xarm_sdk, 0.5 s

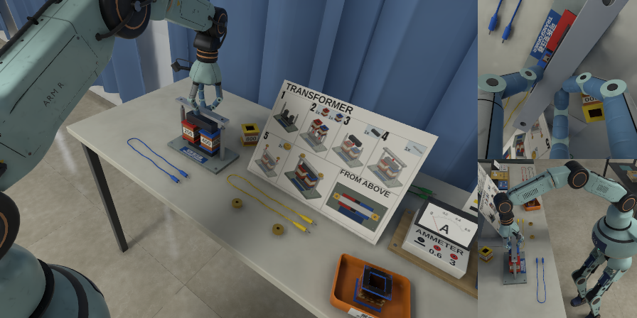R 612 -25 966, -12 5 -99, 95 -30 -13, 18, tips 0 -25 147, 7 11 141, -8 11 141. Base. Camera -102 -390 1423, 73 24 -63, 36 -93 5
arm.set_servo_cartesian([612.4, -24.9, 966.2, -172.8, -0.6, 72.5])
arm.set_gripper_position(110)
arm.move_thumb(0.0, -25.4, 146.9)
arm.move_index(7.5, 10.7, 141.0)
arm.move_middle(-7.9, 10.6, 141.2)
base.move(0.0, 0.0, 0.0)

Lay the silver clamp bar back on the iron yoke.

arm.set_servo_cartesian([613.2, -25.9, 955.7, -172.8, -0.6, 72.5])
arm.set_gripper_position(22)
arm.move_thumb(0.0, -6.4, 138.6)
arm.move_index(2.8, 1.7, 136.6)
arm.move_middle(-3.1, 1.8, 136.8)
base.move(0.1, 0.0, 0.0)
